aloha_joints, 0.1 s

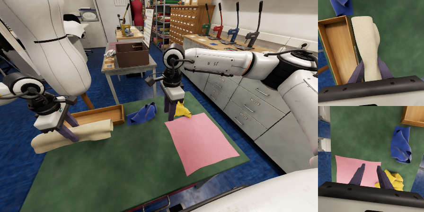R joints 96 40 -90 101 -85 93 -28, 459 -169 929, 0 0 -100, 100 -1 0, 45. L joints 99 46 -105 93 -86 80 136, 511 251 881, 5 0 -100, -100 1 -5, 47. Torso joints 324. Base. Head -17 43. Camera 149 -25 1298, 70 -22 -68, -30 -95 0
[1.734, 0.806, -1.826, 1.627, -1.501, 1.391, 2.368, 0.37, 1.672, 0.691, -1.576, 1.768, -1.481, 1.615, -0.481, 0.35, 0.324, 0.000, 0.000, 0.000, -0.301, 0.752]

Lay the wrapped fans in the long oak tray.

[1.712, 0.721, -1.814, 1.462, -1.497, 1.374, 2.290, 0.29, 1.671, 0.692, -1.576, 1.768, -1.480, 1.614, -0.482, 0.35, 0.324, 0.000, 0.000, 0.000, -0.302, 0.752]
